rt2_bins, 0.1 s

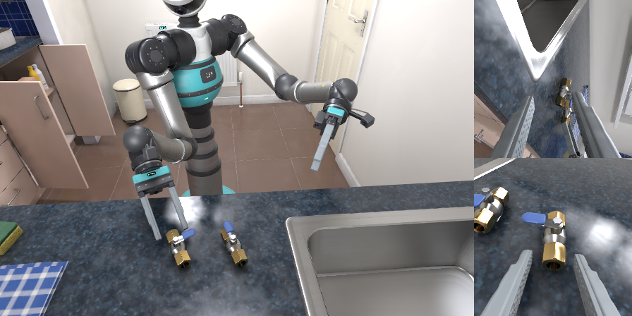R 399 -434 29, 80 -30 -53, -35 -94 0, 48. L 556 -105 98, 21 -88 -42, 22 -38 90, 44. Camera 774 -629 523, -53 59 -61, 75 66 -2

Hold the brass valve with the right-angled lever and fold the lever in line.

0 131 128 126 128 128 128 103 128 128 128 128 128 128 116
